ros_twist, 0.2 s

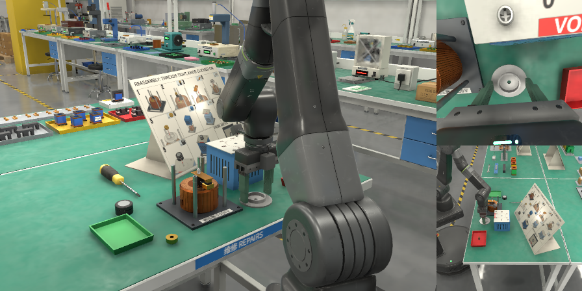R 240 -386 21, 0 0 -100, -58 -81 0, 70. Base. Camera 86 553 469, 25 -91 -32, -96 -26 1

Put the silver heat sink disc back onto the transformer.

twist: {linear: {x: 0.003, y: 0.004, z: -0.012}, angular: {x: 0.00, y: 0.00, z: 0.00}}
gripper: {position: 0.070}
cmd_vel: {linear: {x: 0.000, y: 0.000}, angular: {z: 0.00}}
